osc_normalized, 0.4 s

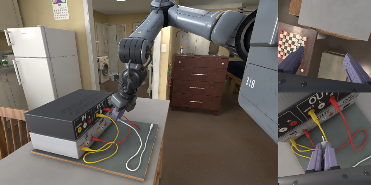R 457 -231 148, 44 -19 -88, -38 -93 1, 10. L 511 403 404, 25 -23 -94, -97 -7 -23, 94. Base. Camera 228 250 428, 25 -91 -32, -96 -27 0

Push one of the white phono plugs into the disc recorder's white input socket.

[0.169, 0.264, -0.258, 0.008, -0.003, 0.439, 0.99, 0.000, 0.000, 0.000, 0.000, 0.000, 0.000, -1.00, 0.000, 0.000, 0.000]
